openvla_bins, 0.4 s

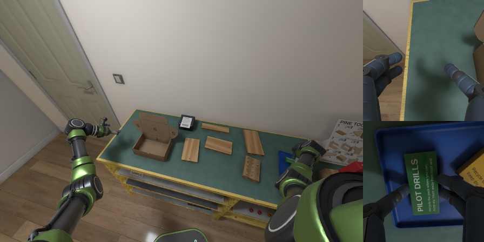R 757 269 879, 16 75 65, -42 64 -64, 40, tips 0 -29 145, 12 28 146, -12 29 146. L -465 55 889, 7 -3 100, 93 36 -5, 65, tips 0 42 145, 12 -41 146, -12 -41 147. Base. Camera 840, 0 -70 -71

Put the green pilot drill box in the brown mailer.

81 109 104 130 111 111 51 128 128 128 128 127 128 128 127 128 128 128 128 128 128 128 133 128 128 128 128 128 128 128 128 128 128 128 128
